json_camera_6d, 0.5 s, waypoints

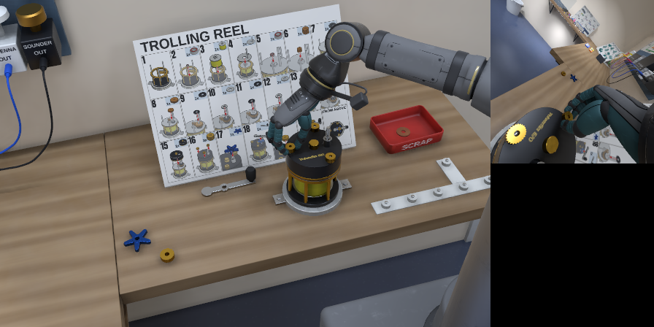R 84 -32 1014, 7 71 71, -96 24 -15, 11, tips 13 28 104, 20 52 105, 5 51 105. Base. Camera 1658, -6 -71 -70
{"arm": {"position": [0.084, -0.032, 1.014], "rotation": [0.274, 0.667, -0.693, -0.959, 0.240, -0.149], "gripper": 0.011, "thumb": [0.013, 0.028, 0.104], "index": [0.020, 0.052, 0.105], "middle": [0.005, 0.051, 0.105]}, "base": [0.000, 0.000, 0.000]}

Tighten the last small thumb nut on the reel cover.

{"arm": {"position": [0.084, -0.031, 1.012], "rotation": [-0.740, 0.506, -0.443, -0.669, -0.492, 0.557], "gripper": 0.000, "thumb": [0.014, 0.042, 0.100], "index": [0.019, 0.047, 0.103], "middle": [0.005, 0.045, 0.103]}, "base": [0.000, 0.000, 0.000]}
